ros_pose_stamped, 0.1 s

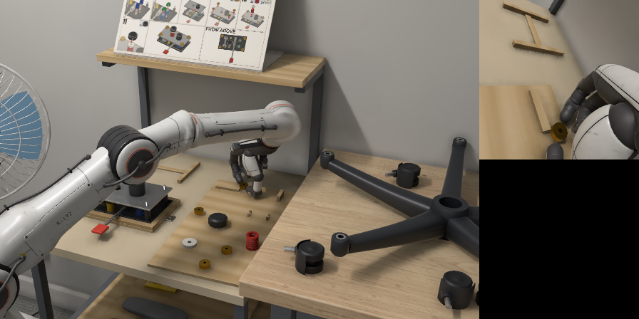R 789 -192 6, 3 3 -100, 61 79 4, 22, tips 24 36 154, 24 97 156, 9 62 106, -14 57 94, -31 56 84. Base. Camera -494 -785 785, 81 39 -44, 43 -90 1
pose: {position: {x: 0.7890, y: -0.1915, z: 0.0061}, orientation: {x: 0.324, y: 0.946, z: 0.019, w: 0.007}}
gripper: {position: 0.0216}
thumb: {thumb_x: 0.0236, thumb_y: 0.0364, thumb_z: 0.1543}
index: {index_x: 0.0239, index_y: 0.0968, index_z: 0.1562}
middle: {middle_x: 0.0090, middle_y: 0.0617, middle_z: 0.1056}
ring: {ring_x: -0.0141, ring_y: 0.0566, ring_z: 0.0943}
little: {little_x: -0.0306, little_y: 0.0559, little_z: 0.0843}
base: {forward: 0.0000, left: 0.0000, turn_left: 0.000}

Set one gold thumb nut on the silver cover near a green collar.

pose: {position: {x: 0.7890, y: -0.1916, z: 0.0051}, orientation: {x: 0.324, y: 0.946, z: 0.019, w: 0.007}}
gripper: {position: 0.0143}
thumb: {thumb_x: 0.0246, thumb_y: 0.0424, thumb_z: 0.1543}
index: {index_x: 0.0249, index_y: 0.0918, index_z: 0.1562}
middle: {middle_x: 0.0090, middle_y: 0.0618, middle_z: 0.1058}
ring: {ring_x: -0.0142, ring_y: 0.0567, ring_z: 0.0945}
little: {little_x: -0.0300, little_y: 0.0560, little_z: 0.0839}
base: {forward: 0.0000, left: -0.0001, turn_left: 0.000}
